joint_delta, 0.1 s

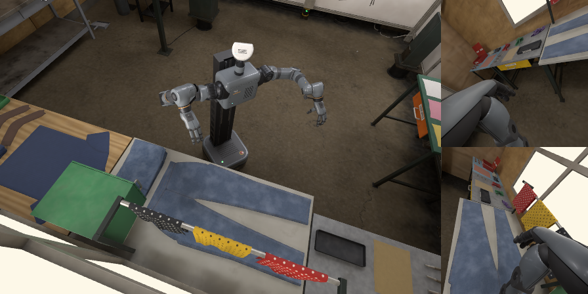R joints -38 89 86 112 103 -98 17, 365 -480 1317, 1 0 -100, 100 0 1, 96, tips 17 -13 122, 29 106 123, 6 107 125, -18 107 121. L joints -1 72 16 129 65 -82 33, 495 380 1092, -1 -1 -100, -100 -1 1, 96, tips 17 13 122, 29 -106 123, 6 -107 125, -18 -107 121. Torso joints 672. Base. Camera 999 -727 2290, -43 29 -86, 48 87 5

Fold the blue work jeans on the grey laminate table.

R499503497498500502500500 L504502493498499502501500t500500500m500500500r500500500 B531500500
